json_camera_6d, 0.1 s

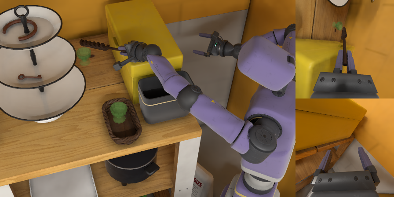R 219 -235 1713, -85 -24 47, 35 -93 15, 68. L -94 -179 1490, -61 -15 78, -27 -88 -39, 10. Camera 1200, 1 -69 -72
{"right": {"position": [0.219, -0.235, 1.713], "rotation": [-0.400, -0.289, -0.870, 0.347, -0.926, 0.148], "gripper": 0.068}, "left": {"position": [-0.094, -0.179, 1.490], "rotation": [-0.745, 0.447, -0.496, -0.271, -0.881, -0.386], "gripper": 0.010}}

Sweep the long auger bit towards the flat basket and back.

{"right": {"position": [0.219, -0.235, 1.714], "rotation": [-0.399, -0.287, -0.871, 0.347, -0.926, 0.146], "gripper": 0.068}, "left": {"position": [-0.095, -0.187, 1.501], "rotation": [-0.751, 0.444, -0.489, -0.255, -0.878, -0.405], "gripper": 0.000}}
